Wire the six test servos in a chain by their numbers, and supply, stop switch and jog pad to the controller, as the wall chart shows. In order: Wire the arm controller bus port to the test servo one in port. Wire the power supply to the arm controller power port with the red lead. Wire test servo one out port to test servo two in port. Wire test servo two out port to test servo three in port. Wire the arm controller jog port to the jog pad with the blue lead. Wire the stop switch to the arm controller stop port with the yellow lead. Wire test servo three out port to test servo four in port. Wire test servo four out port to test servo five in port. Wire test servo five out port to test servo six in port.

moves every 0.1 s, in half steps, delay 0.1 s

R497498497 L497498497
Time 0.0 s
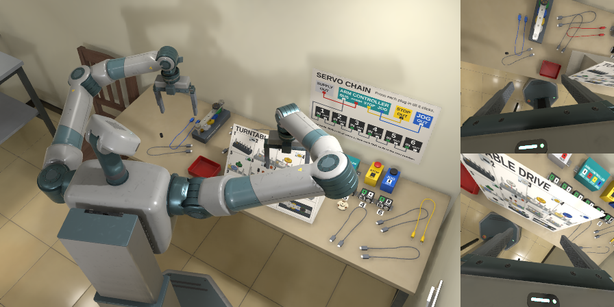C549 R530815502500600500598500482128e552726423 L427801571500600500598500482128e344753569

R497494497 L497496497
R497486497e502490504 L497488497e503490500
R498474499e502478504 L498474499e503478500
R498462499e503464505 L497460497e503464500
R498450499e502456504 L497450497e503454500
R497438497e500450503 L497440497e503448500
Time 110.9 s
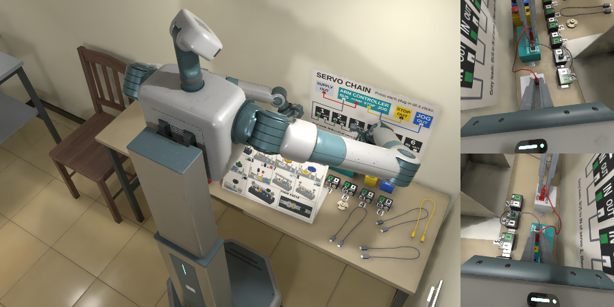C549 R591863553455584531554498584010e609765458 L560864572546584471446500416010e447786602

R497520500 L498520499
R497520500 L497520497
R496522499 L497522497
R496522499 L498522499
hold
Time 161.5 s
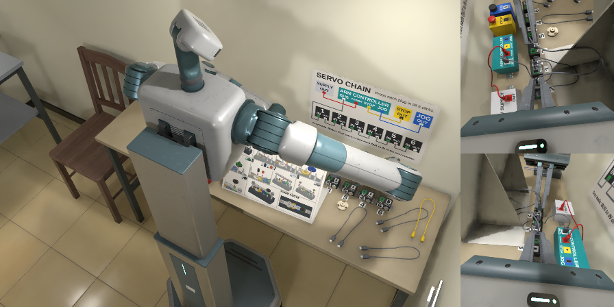C549 R582864533431559542554502584013e608766445 L556865549547583470445501417014e452781604

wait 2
R497500500 L497500500
R496504499 L498504499498500499500
R496508499499500502500 L498508499
R496512499 L497512497498500499500
R496514499 L497514500498500499500
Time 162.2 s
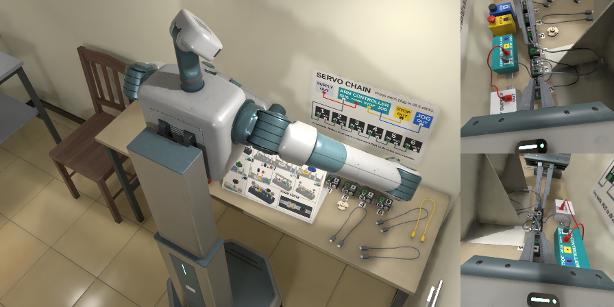C549 R581865533431559542554502584013e607767445 L556866549547583470445501417014e451781604

R494518500 L497516500
R494518500 L497518500
R494520500 L496520499
R496518499 L496522499
R496520499 L497526500
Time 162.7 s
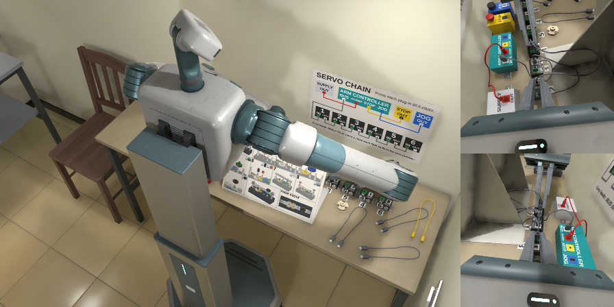C549 R581869533431558542554503584013e606770447 L556869549548582469445501417014e451783603

hold
R496508502 L497524500
R497504500 L496518499
R497500500498500499500 L494514500
R497498500
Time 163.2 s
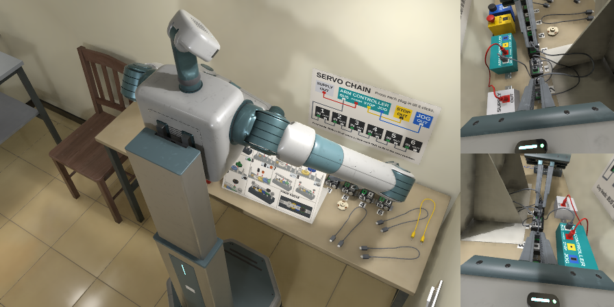C549 R581870533431558542554502584013e606771448 L556869549549581469444501417014e451783602

L494512500
hold
hold
hold
hold
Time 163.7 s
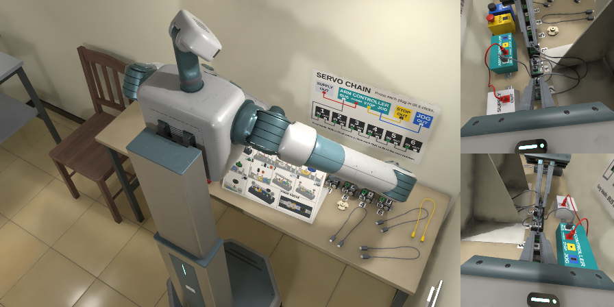C549 R581870533431559542554502584013e606771447 L556869549548582468445501417014e451783603

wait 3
L494508500
L494506500
L494504500
L494502500
hold
hold
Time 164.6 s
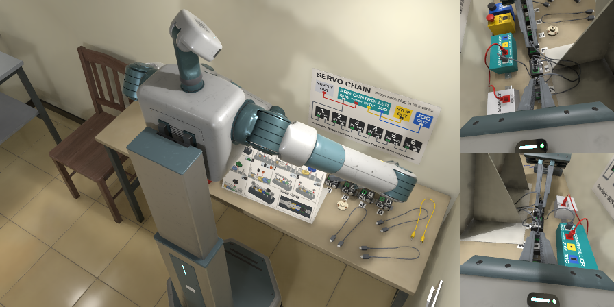C549 R581870533431559542554503584013e606771447 L556868549548582469445501417014e451783603

hold
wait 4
L494504500
hold
L496506502
hold
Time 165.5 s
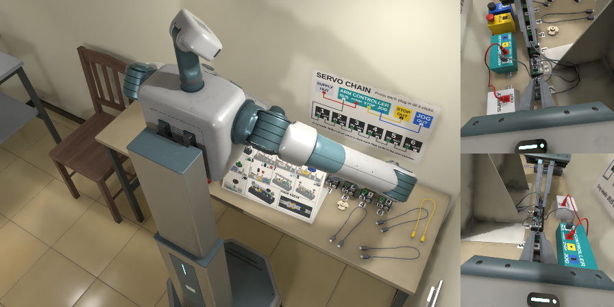C549 R581870533431559542554503584013e606771447 L556868549548582469445501417014e451783603

L497506500
L497506497
L496506499
L493504499
hold
L494506500
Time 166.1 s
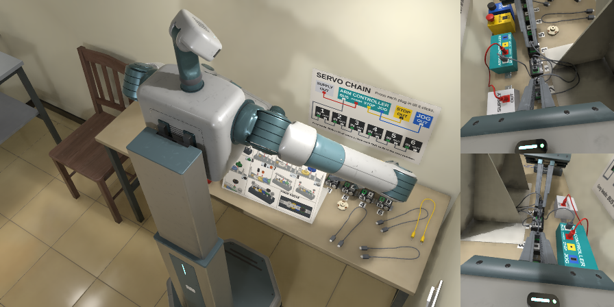C549 R581870533431559542554503584013e606771447 L556868549548582469445501417014e451783603

hold
L495504503
hold
L497506503
hold
L500506503
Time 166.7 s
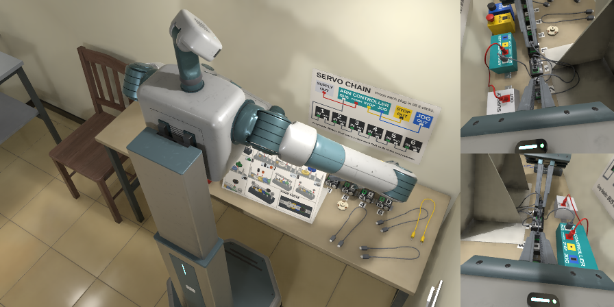C549 R581870533431559542554503584013e606771447 L556868549548582468444500417014e451783603

hold
L500504500
L501504498
hold
hold
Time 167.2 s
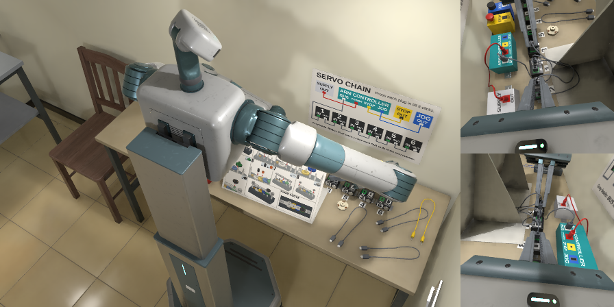C549 R581870533431559542554502584013e606771447 L556868549547582469444500417014e451783602

L500504494
L497504495
hold
L495504493
L492504494
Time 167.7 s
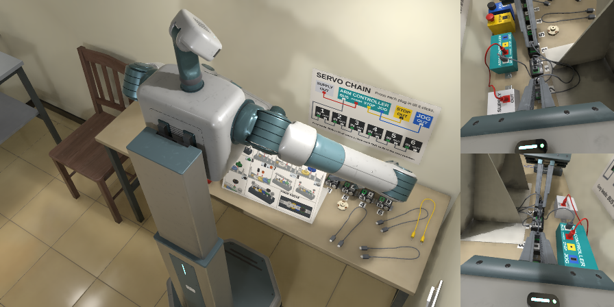C549 R581870533431559542554503584013e606771447 L556868549548582469445501417014e451783602

hold
L490504497
hold
L490504499
L490504502
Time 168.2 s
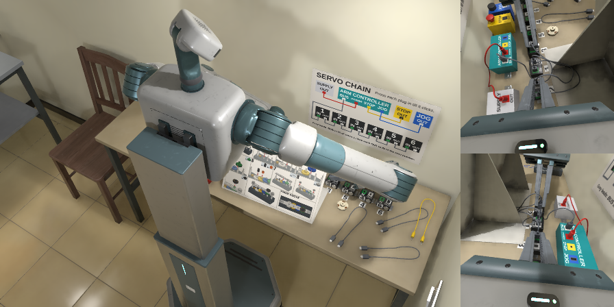C549 R581870533431559542554503584013e606771447 L556868549548582469445501417014e450783602

L492506504
L493506505
L494504500
hold
L496506499
hold
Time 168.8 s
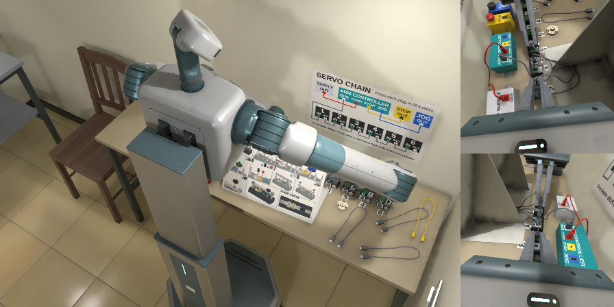C549 R581870533431559542554503584013e606771447 L556869549548582469445501417014e450783603

L496508499
hold
L496508499500500500500
L496510499
hold
L496512499500500500500
hold
L497512497500498500500
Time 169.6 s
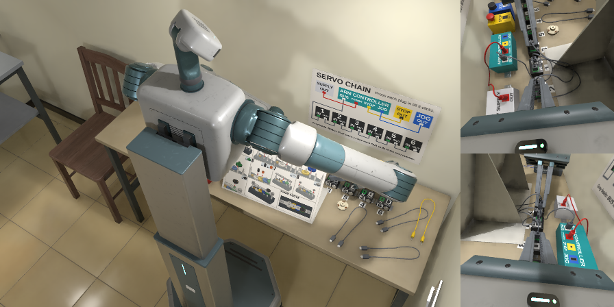C549 R581870533431559542554503584013e606771447 L556869549549581469445501417014e450784602

L497510497500498500500
hold
L497508497
L497510497500500500500
hold
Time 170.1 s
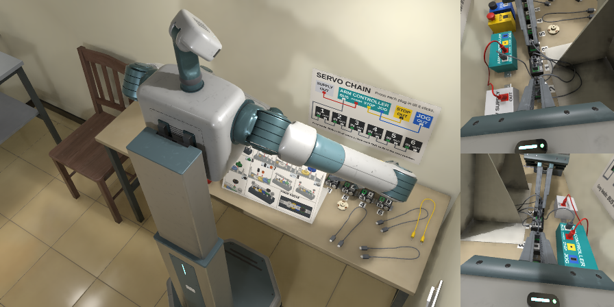C549 R581870533431559542554502584013e606771447 L556870549550581469446501416014e449785602

L498498499
hold
hold
hold
hold
R498498499500500500515 L498498499500500500514
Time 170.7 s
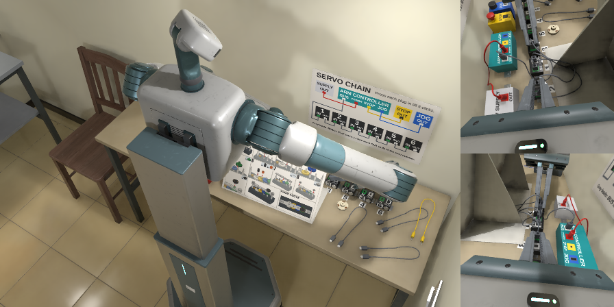C549 R581870533431559542554503584013e606771447 L556870549549581469446501416014e449785602

R498498499500500500509 L498498499500500500509
hold
hold
L496496499
R501492496 L493492502
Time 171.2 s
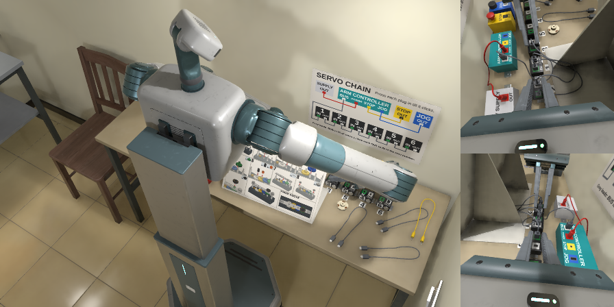C549 R581870533431558542554503584022e606771447 L556870549549581469446501416023e449785602

R508486494 L489484504
R520474485 L482468509
R532460480501500498503 L474452512
R540440474500500497500 L468428520501504498500
R542422472498500496505 L464410522500508500500
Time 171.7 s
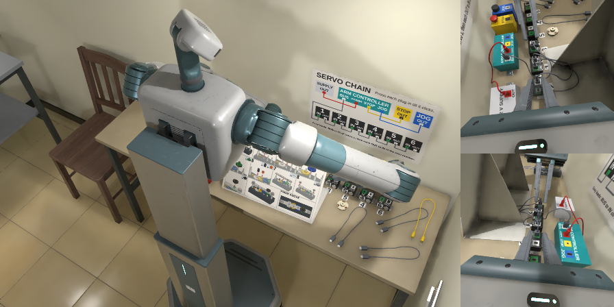C549 R586865530431559542554502584025e607768445 L553864551549581469446501416023e447783605

R535408477496500492500 L464396525500516500500
R520400485493500489507e522420461 L464392525499522502503
R493402502492500485500e522420471 L458400525499530502500
R466410519490500484508 L446418530500536503500
R437424538490498481500 L423446540503542505500
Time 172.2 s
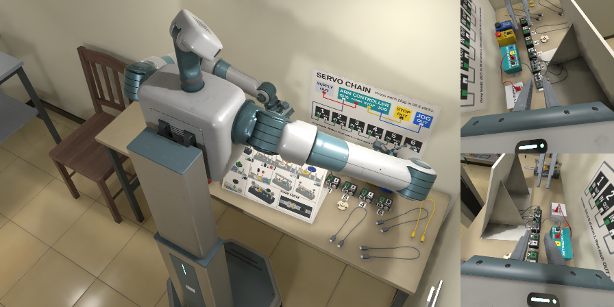C549 R589844528437567539554502584045e612749435 L544841558543582462432502427026e440764619

R415436552490498481508 L405470548506544505503e451440537
R403446560491500479500 L387490557508542506500e440454531
R399454561490500481505 L378502562509542508500e434464526
R408460556491500482500 L371510564512542510500e432468522
R423468548493500486500 L370512566515542510503e435468519
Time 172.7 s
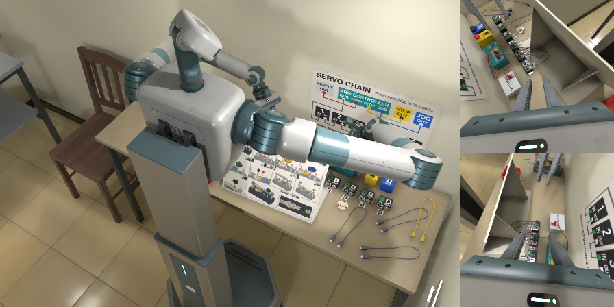C549 R572833539447578534554500584058e614744438 L523838569528586456414502449029e430755625

R443476533495502491500 L371512567518542510500e439466517
R461484522497502495500 L371514567521542510500e437464515
R478490510498500496500 L375512565522540508500e440464512
L379512566525538508503
R494496500 L386510564528536507500
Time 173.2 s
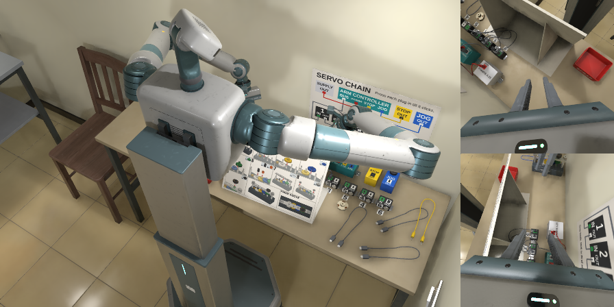C549 R563829546452582531554500584058e616744448 L494842585509593465402502481035e412745629

L392512564530536507500
L399510561533534504500
L403510560534532503500e446470502
L407508558534530500500
L409506559535530498503
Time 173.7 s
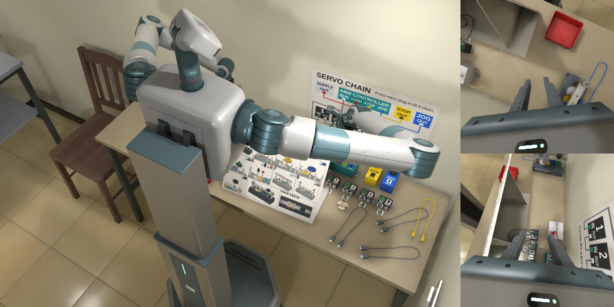C549 R562829546452582531554500584058e616744448 L474844598501599485400501505035e401740630

L410506558537530497500
L413506557536530494503
L417506556536528494500
L421506554536528491500
L426504551537526490500
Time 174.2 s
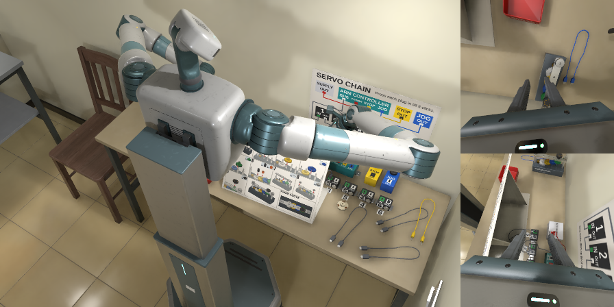C549 R562829546452582531554500584058e616744448 L453846612505599515404501529039e379737626

L430504549537524487500
L436504545538524485500e398518451
L440506544537524484503e394522443
L447512542538522482500
L454520540538522480500
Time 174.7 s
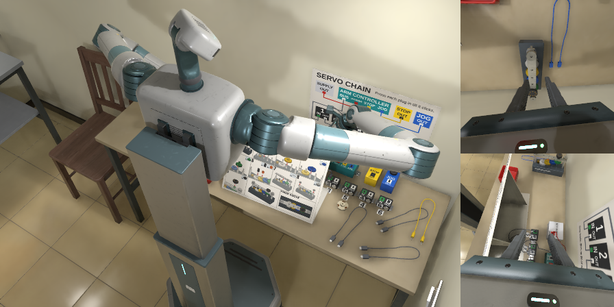C549 R562829546452582531554500584058e616744448 L440848623521590539412501547042e357740615

L464528537536522478500
L469536534536520478500
L474540531536520475500
L477544528533520476500
L479548522529518478500
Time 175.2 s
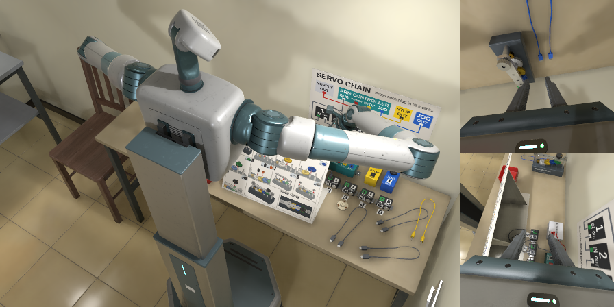C549 R562829546452582531554500584058e616744448 L433855631542571556420500560042e345747606

L483552517525516479500
L488554511518512484500
L492556506513508490500
L497550503508504494500
L500542500
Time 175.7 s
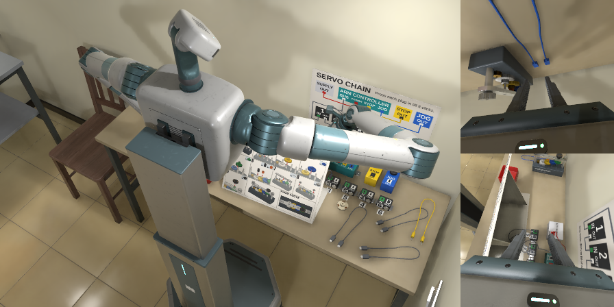C549 R562829546452582531554500584058e616744448 L430868634554558560425500567042e347758603

L500530497
L500518497e516512506
hold
hold
hold
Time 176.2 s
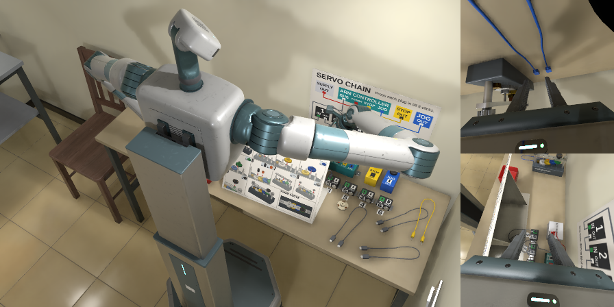C549 R562829546452582531554500584058e616744448 L430872634555558561425501567042e349761603

hold
hold
hold
L501498498
R500500497
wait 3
L503506503500500500494
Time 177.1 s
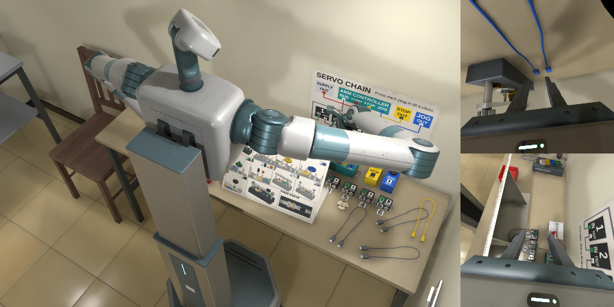C549 R562829546452582531554500584058e616744448 L431872634555558561425501567042e350761603

L506512505499500502484
L509524508
L509528508
L508530506
L505524504
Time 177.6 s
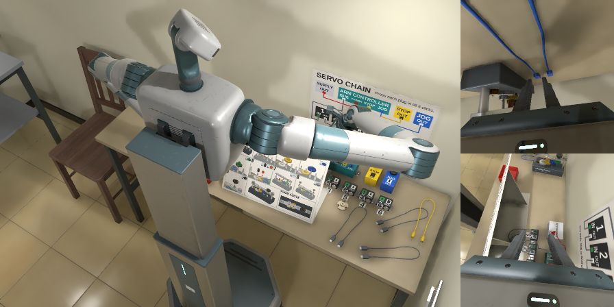C549 R562829546452582531554500584058e616744448 L432876636554558560425500567026e352764604

L502514501
L500506500502500501500
hold
L498500499500500500474
hold
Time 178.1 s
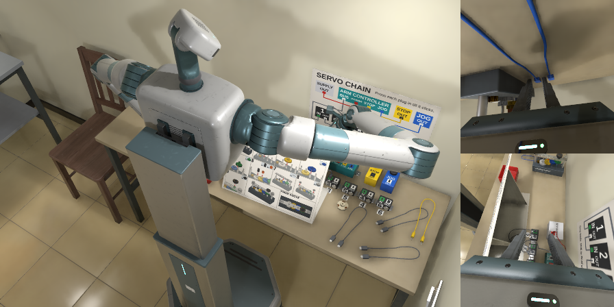C549 R562829546452582531554500584058e616744448 L433879636554558561425500567015e354766604

hold
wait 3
L498494499
L498484499
L500466500500498500500
L497448500500494500500
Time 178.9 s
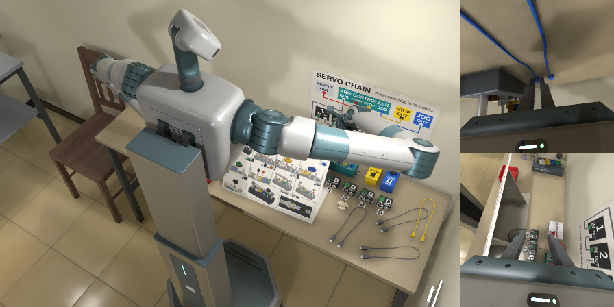C549 R562829546452582531554500584058e616744448 L433878636554559560425500567014e353765604

L495426503499488502500
L492408504499482502500e472446505
L488394508497472503500e472442505
L485386508496466502500e478444505
L482382509495460503500
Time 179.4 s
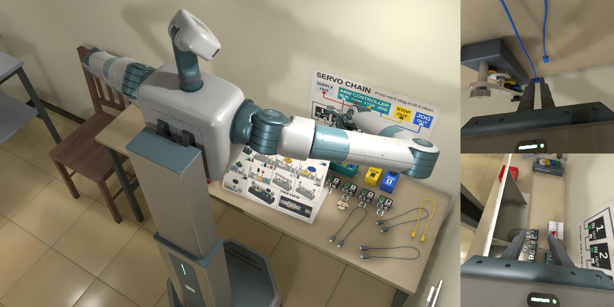C549 R562829546452582531554500584058e616744448 L431862637547560565419500558014e348756604

L479380509495456503500
L478382508491456505500
L478384508488456505500
L479388506485456506500
R498498499500500500503 L479390503483456504500
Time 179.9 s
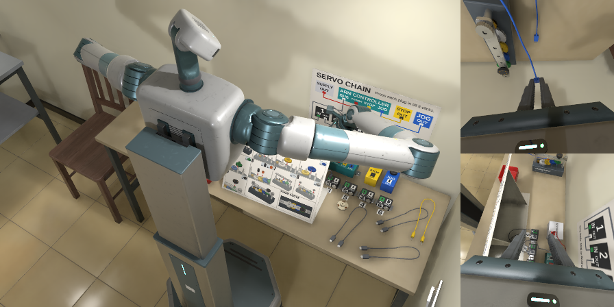C549 R562829546452582531554500584058e616744448 L427834640520567572404500527014e343743605

R493498502 L480392502479458503500
R485498508 L482394500477458502500
R467496517 L483396501476460501500e513454519
R448496527500500500506 L483398501477460499500e515450520
R423494542 L484402500474462497500
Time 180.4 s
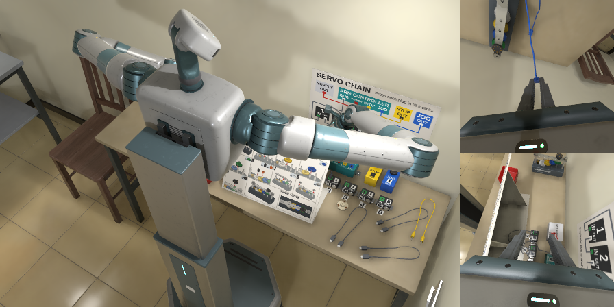C549 R560829547452582531554500584061e616744450 L423813640499577564400500499014e344735607

R405494554500500500504 L486404498473462495500
R391494562 L486408498471462494500
R384492564500500500505 L488410498470464493500
R379492566e476536619 L491414495469466490500
R379492566500500500504e468536622 L496414492469466487500
